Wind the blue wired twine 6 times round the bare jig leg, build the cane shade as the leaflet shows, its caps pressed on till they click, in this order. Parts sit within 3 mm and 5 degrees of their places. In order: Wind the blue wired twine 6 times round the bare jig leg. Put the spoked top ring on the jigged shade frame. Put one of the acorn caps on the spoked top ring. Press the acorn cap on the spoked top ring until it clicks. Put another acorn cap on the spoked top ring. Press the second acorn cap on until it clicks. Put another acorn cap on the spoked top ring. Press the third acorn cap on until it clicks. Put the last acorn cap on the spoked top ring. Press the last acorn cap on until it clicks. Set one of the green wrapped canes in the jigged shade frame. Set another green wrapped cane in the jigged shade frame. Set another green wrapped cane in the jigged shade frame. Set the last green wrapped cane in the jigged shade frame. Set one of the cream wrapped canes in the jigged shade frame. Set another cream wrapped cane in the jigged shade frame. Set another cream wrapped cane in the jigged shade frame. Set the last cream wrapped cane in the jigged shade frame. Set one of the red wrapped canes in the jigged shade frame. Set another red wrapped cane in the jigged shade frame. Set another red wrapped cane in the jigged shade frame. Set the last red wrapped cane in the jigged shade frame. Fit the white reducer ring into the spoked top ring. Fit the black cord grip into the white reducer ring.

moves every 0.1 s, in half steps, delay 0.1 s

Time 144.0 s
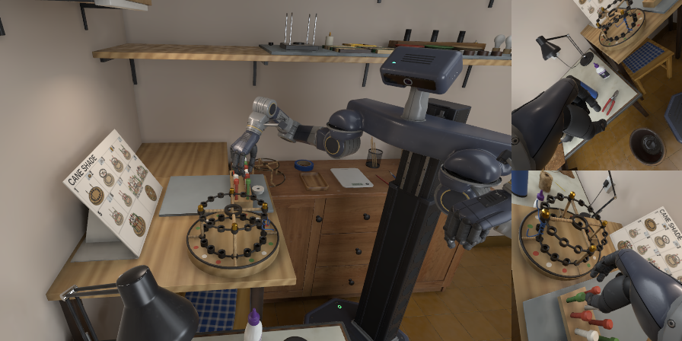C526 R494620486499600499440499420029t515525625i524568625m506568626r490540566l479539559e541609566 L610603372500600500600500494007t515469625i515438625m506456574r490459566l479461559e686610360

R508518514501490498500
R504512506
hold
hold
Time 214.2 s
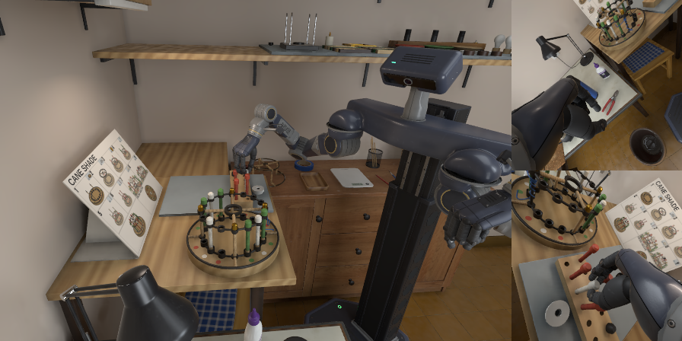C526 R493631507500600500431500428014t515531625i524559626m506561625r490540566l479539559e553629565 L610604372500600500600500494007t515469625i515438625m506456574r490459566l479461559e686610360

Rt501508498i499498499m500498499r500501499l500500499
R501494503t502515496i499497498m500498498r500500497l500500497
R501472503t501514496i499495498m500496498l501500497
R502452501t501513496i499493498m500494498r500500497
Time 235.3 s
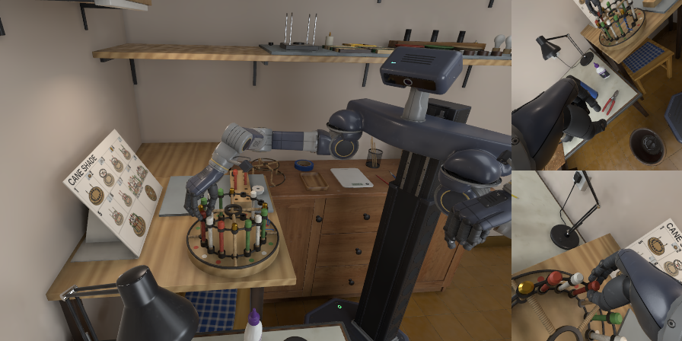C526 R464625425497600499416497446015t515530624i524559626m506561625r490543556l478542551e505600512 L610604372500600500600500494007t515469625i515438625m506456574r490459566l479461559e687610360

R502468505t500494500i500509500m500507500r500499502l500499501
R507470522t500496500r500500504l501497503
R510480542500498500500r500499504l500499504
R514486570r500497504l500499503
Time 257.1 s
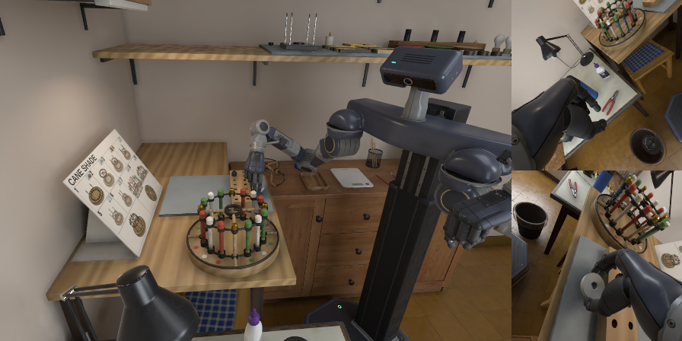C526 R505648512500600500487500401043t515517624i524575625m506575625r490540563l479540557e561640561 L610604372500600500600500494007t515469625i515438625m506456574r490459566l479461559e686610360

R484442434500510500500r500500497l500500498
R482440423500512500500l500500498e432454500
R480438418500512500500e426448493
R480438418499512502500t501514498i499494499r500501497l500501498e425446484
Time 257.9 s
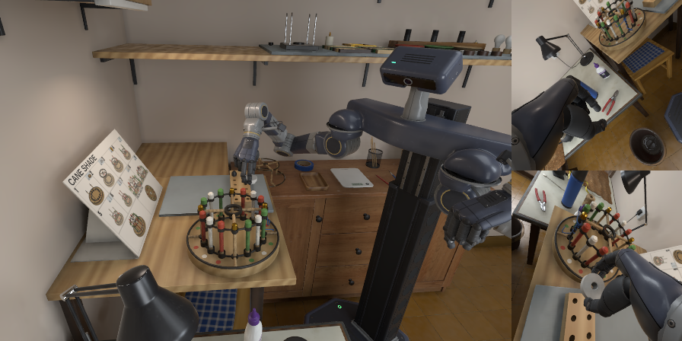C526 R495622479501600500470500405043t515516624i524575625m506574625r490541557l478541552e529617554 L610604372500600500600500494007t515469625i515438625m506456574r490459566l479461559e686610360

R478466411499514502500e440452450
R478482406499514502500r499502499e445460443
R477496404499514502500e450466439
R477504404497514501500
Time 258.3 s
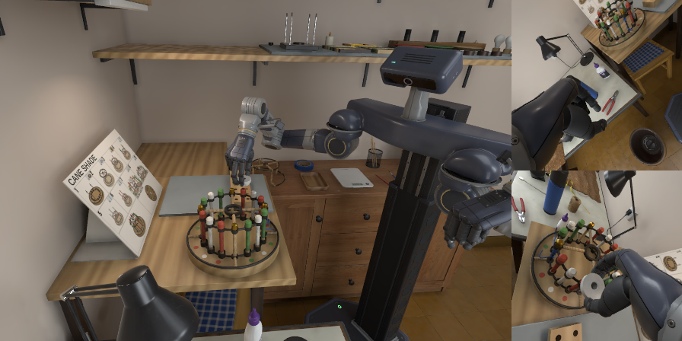C526 R490616458500600501460500408043t515516624i524575625m506574625r490542556l478542551e516607542 L610604372500600500600500494007t515469625i515438625m506456574r490459566l479461559e686610360

R477510408497514501500
R481516420499512502500
R487520448500508500500
R493518474500506500500
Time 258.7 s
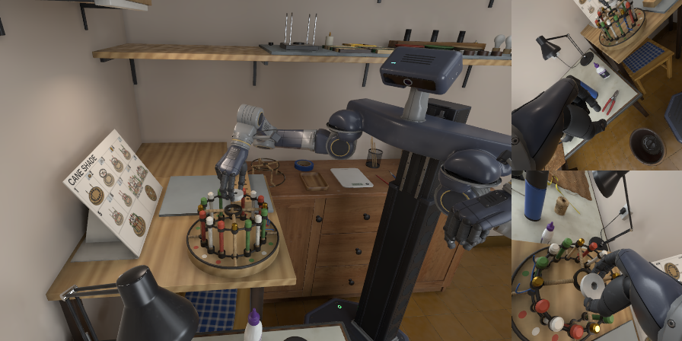C526 R485619439500600500452500413043t515516624i524575625m506574625r490543556l478542551e510604529 L610604372500600500600500494007t515469625i515438625m506456574r490459566l479461559e686610360

R498510493
hold
hold
R501500503
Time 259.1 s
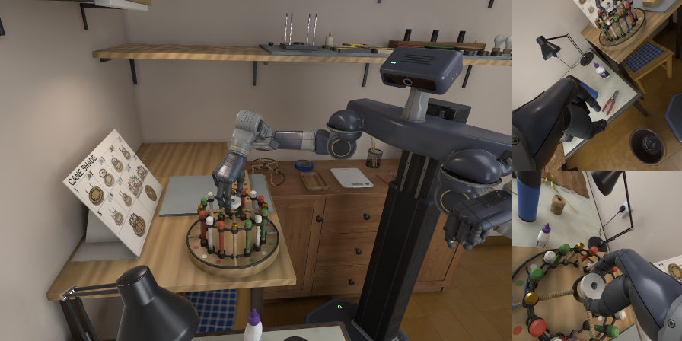C526 R484620437500600500450500414043t515516624i524575625m506574625r490543556l478542551e509605528 L610604372500600500600500494007t515469625i515438625m506456574r490459566l479461559e687610360

hold
hold
R501500503
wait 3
R504504501
R506510502
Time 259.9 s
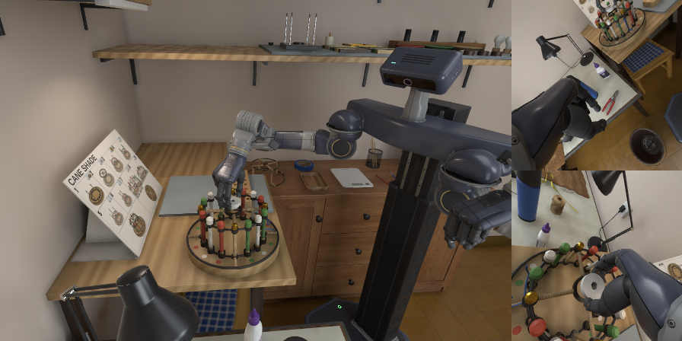C526 R484621437500600500450500414043t515516624i524575625m506574625r490543556l478542551e509605528 L610604372500600500600500494007t515469625i515438625m506456574r490459566l479461559e686610360

R504514501502500501500
R502514501
R502514501
R501512503e502502505
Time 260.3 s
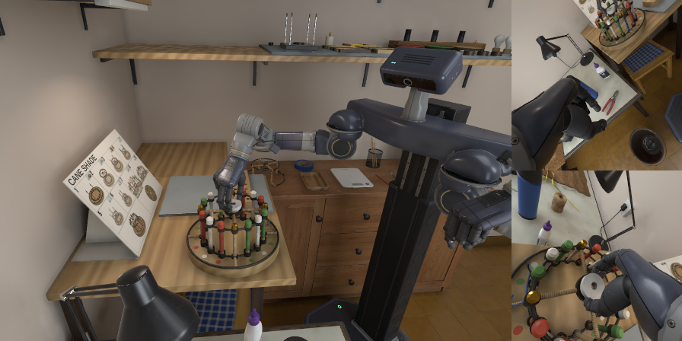C526 R485624437500600501450501414043t515516624i524575625m506574625r490543556l478542551e510607528 L610604372500600500600500494007t515469625i515438625m506456574r490459566l479461559e686610360

R501508503t500514498i500494499
hold
hold
hold
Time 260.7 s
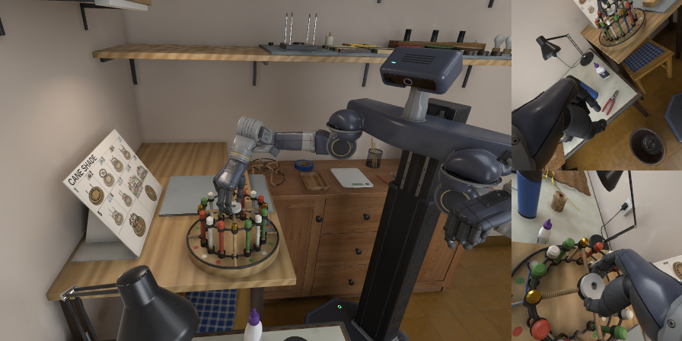C526 R485626437500600501450501414043t515516624i524575625m506574625r490543556l478542551e510607529 L610604372500600500600500494007t515469625i515438625m506456574r490459566l479461559e686610360

R503498503t500507499i499497499m500496499
Rt501500500i499500500m500500501
Rt500498500i500501500m500501500
R502496501t500497500i500503500m500503500
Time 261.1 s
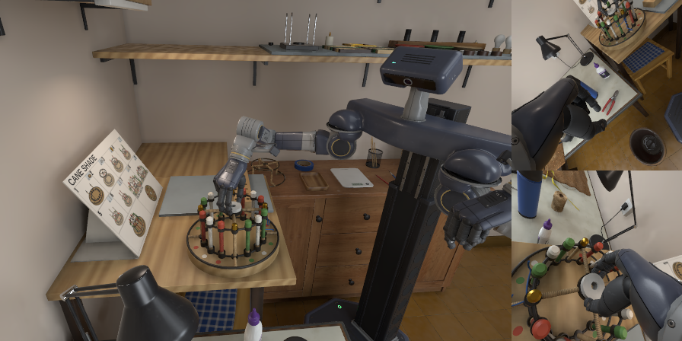C526 R485625437500600501450501414045t515515624i524575625m506575626r490543556l478542551e510607529 L610604372500600500600500494007t515469625i515438625m506456574r490459566l479461559e686610360

R502486501t500497500i500504500m500504500
R502478501t500493500i500508500m500508500r500499502l500499501
R501476503t500496500r501497503l501497503
R501478503r500499505l500499504
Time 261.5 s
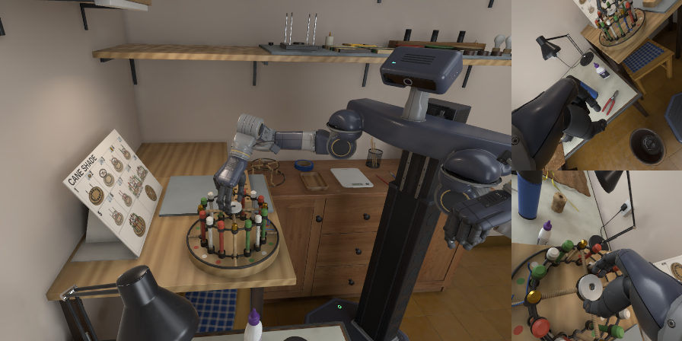C526 R485622437500600501450501414056t515510624i524581625m506581625r490542556l478541551e509605528 L610604372500600500600500494007t515469625i515438625m506456574r490459566l479461559e686610360

Rr500499504l500499503
Rr500501505l501499506
Rr500499505
Rr500499505
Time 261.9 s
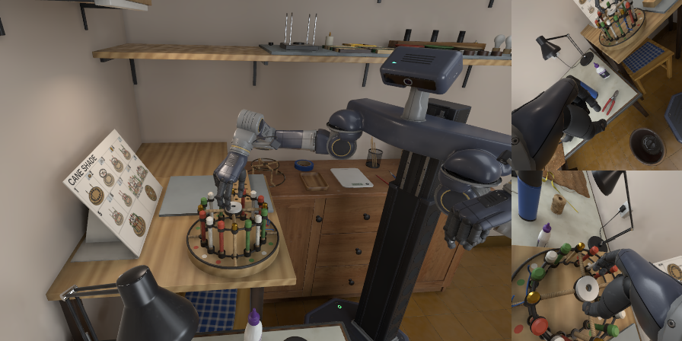C526 R485620437500600501450501414060t515509624i524584625m506584625r490541562l478539557e509604528 L610604372500600500600500494007t515469625i515438625m506456574r490459566l479461559e686610360

R501496503t500505500i500496500m500496500
R500490511500502500500t500512500i500488500m500488500
R499486525500506500500t500512500i500488500m500488500
R498488551500514500500t500507500i500493500m500493500
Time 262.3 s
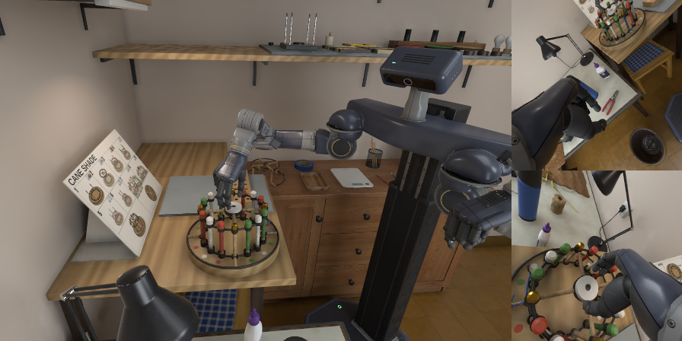C526 R485619438500600501449501414046t515516624i524577625m506577626r490540566l479539559e510603529 L610604372500600500600500494007t515469625i515438625m506456574r490459566l479461559e686610360

R497492576500520500500t501504499m500498499r500500499e525502559
R495496592500524500500t500501500i500497500m500497500r500501500e534506568
R494498600500526500500t500503500r500501500e540510569
R494502600500526500500t500501500i500498500m500499500e546514566
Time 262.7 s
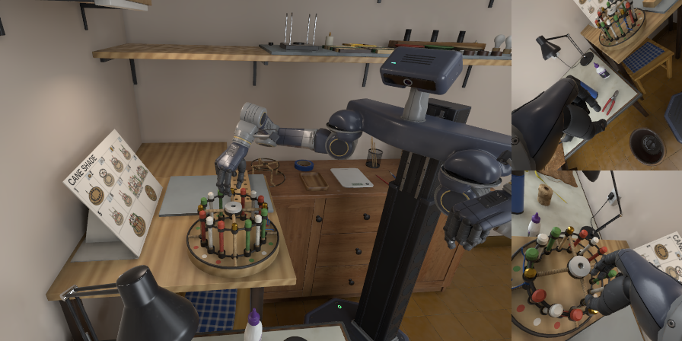C526 R484618455500600501436501423035t515522624i524572625m506571625r490540566l479539559e517605543 L610603372500600500600500494007t515469625i515438625m506456574r490459566l479461559e686610360

R494508600500526500500t501507499i499496499m500496499r500500498l500501499e552518567
R495516599500526500500t500501500i500499500m500499500r500499500l500501500
R496522597500526500500t500505499i500497499m500497499r500500499l500500499
R496524597500526500500t500498501i500502501m500502501r500500501l500500501
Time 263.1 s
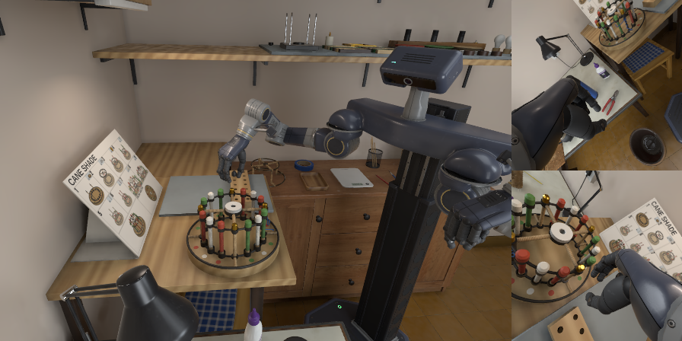C526 R482620477500600500422500438028t515526624i524568625m506568625r490540565l479539559e530611557 L610604372500600500600500494007t515469625i515438625m506456574r490459566l479461559e686610360

R493526598500526500500
R494526596501526498500e564522541
R496526597501526498500t500499500
R496526597500526500500
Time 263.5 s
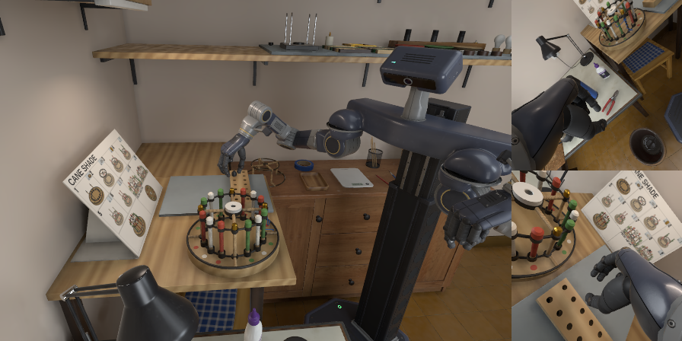C526 R481626499500600500411500455031t515524625i524570626m506570626r490540566l479539560e544617566 L610604372500600500600500494007t515469625i515438625m506456574r490459566l479461559e686610360

R496524597502526501500
R496524597502526501500
R494524594500526500500e545546500
R495522586500524500500e527558485
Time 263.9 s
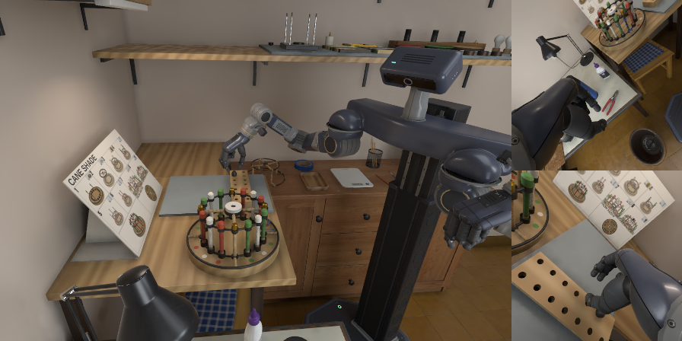C526 R480632520500600500403500474031t515524624i523570626m506570626r490540566l479539560e556625568 L610603372500600500600500494007t515469625i515438625m506456574r490459566l479461559e686610360

R496522573502520501500e515558476
R497524548502512501500e507550475
R500524523500506500500e501544475
R501516509e500526483
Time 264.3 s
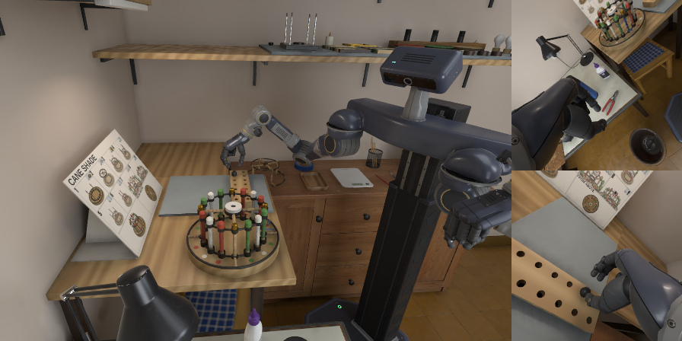C526 R479638534500600499401500486031t515524624i523570626m506570626r490540566l479539560e558637562 L610604372500600500600500494007t515469625i515438625m506456574r490459566l479461559e686610360

R501504503
hold
hold
hold
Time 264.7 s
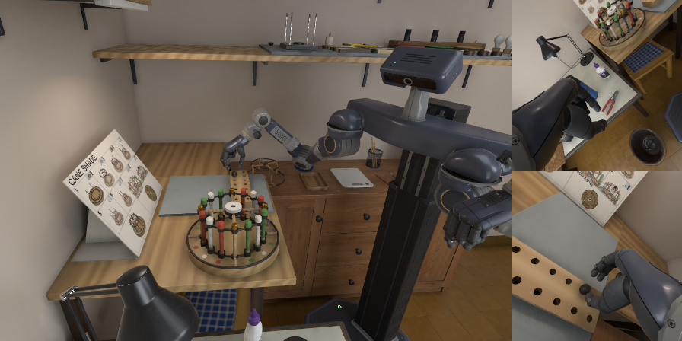C526 R478639534500600500401500487031t515524624i523570626m506570626r490540566l479539560e558638562 L610604372500600500600500494007t515469625i515438625m506456574r490459566l479461559e686610360

hold
hold
R503498499
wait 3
R502514501
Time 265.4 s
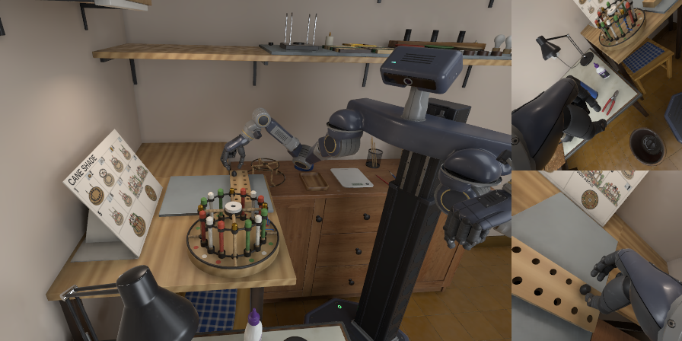C526 R479639534500600500401500487031t515524624i523570626m506570626r490540566l479539560e558638562 L610604372500600500600500494007t515469625i515438625m506456574r490459566l479461559e686610360

R504528501e509530482
R504530501e506540472
R504526501e507532477
R502516501
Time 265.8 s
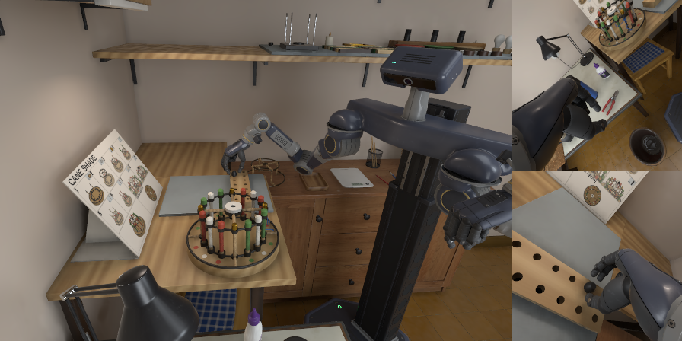C526 R479645534500600500401500487031t515524624i523570626m506570626r490540566l479539560e560645557 L610604372500600500600500494007t515469625i515438625m506456574r490459566l479461559e686610360

hold
R502500501
hold
Rt500504500i500494500m500495500
R502500501t500505500m500494500
Ri500493499e495510490
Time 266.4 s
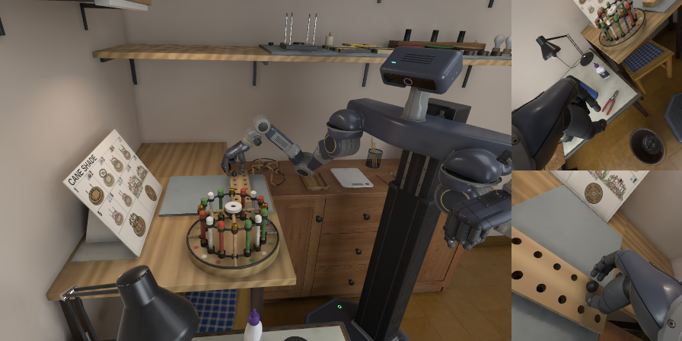C526 R479646534500600500401500487027t515525624i524568626m506568626r490540566l479539560e560645557 L610604372500600500600500494007t515469625i515438625m506456574r490459566l479461559e686610360

R502502501t500504500i500493499m500494499
Rt500504500i500494500m500494500e495512485
hold
R502500501t500499500i500501500m500498500
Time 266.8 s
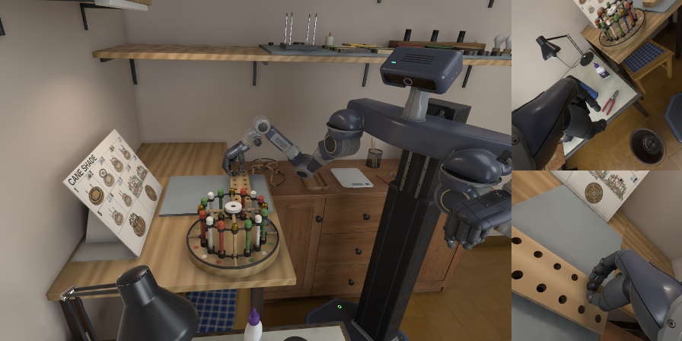C526 R479646534500600500401500487017t515529625i524561626m506561626r490540566l479539560e559647554 L610603372500600500600500494007t515469625i515438625m506456574r490459566l479461559e686610360

Rt500505499i500498499m500499499
Rt501510497i499496498m500497498r500500497l500500498
Rt501513496i499494498m500496497l501500497
R502496501t501509497i499495498m500496498r500500497
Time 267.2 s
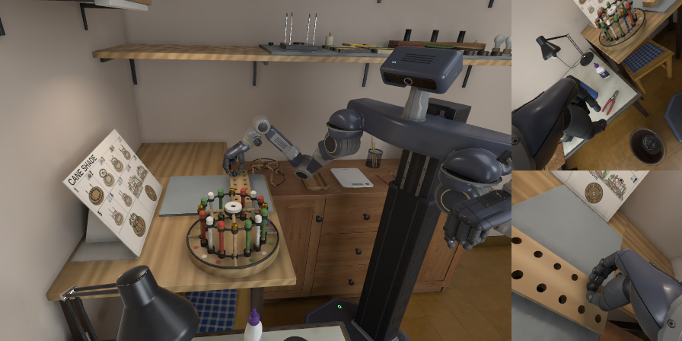C526 R479646534500600500401500487016t515530624i524561625m506561625r490541565l478539559e559647554 L610604372500600500600500494007t515469625i515438625m506456574r490459566l479461559e686610360

R502472501t500509498m500495498r500500497l501501497
R502448501i499494499r500500497
R501450496l500500498
R503462486r500500497l500500498
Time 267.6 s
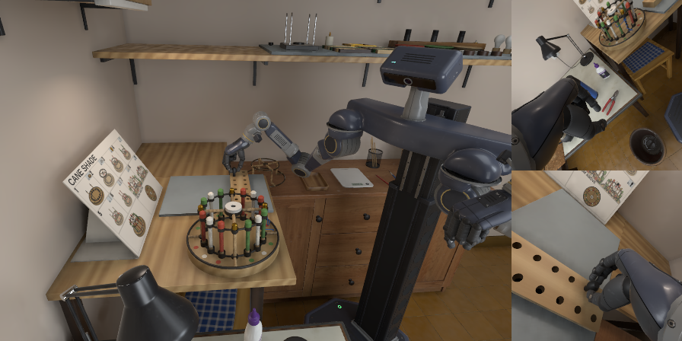C526 R479639534500600500401500487015t515530624i524560625m506561625r490540561l479540555e555643557 L610604372500600500600500494007t515469625i515438625m506456574r490459566l479461559e686610360

R503468463500498500500t501510497i499495498l500500498e477474510
R504468438500494500500t501511497r500501497l500501498e470470510
R508466417500492500500l500501498e455468500
R507464407500492500500l500501498e445464492
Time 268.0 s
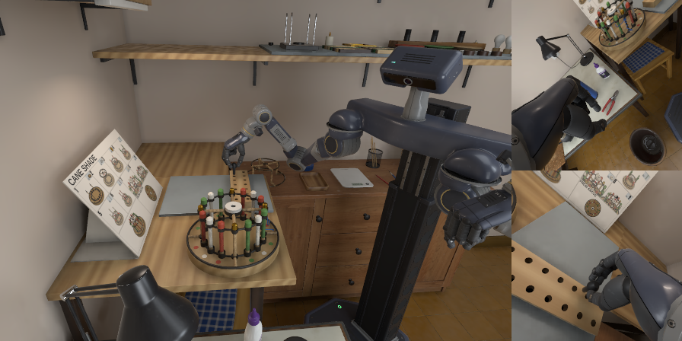C526 R479632524500600500401500484015t515530624i524560625m506561625r490541558l479541553e547636558 L610604372500600500600500494007t515469625i515438625m506456574r490459566l479461559e686610360

R506462404500492500500t502511497i499494498r499501499e448444502
R508460405500492500500t502513497m499494498l500501499e451420511
R510462405500492500500i499493498r500501499e449418504
R508462405498492499500r500501499e444422490
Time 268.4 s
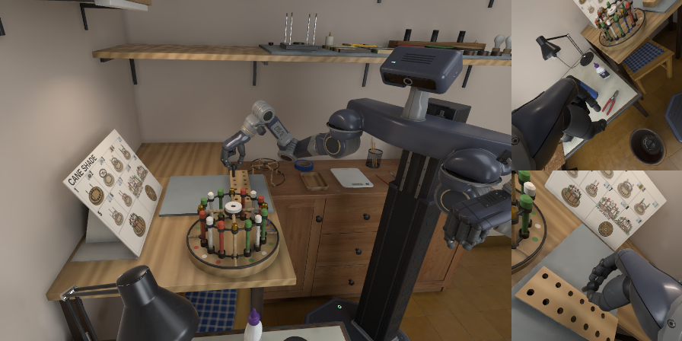C526 R481624502500600501402500478015t515530624i524560625m506560625r490542557l478542551e536621559 L610604372500600500600500494007t515469625i515438625m506456574r490459566l479461559e686610360

R508462405497492501500e442426474
R508462405497490501500e441438458
R508462405498490499500e444432451
R508464405500492500500e449424449
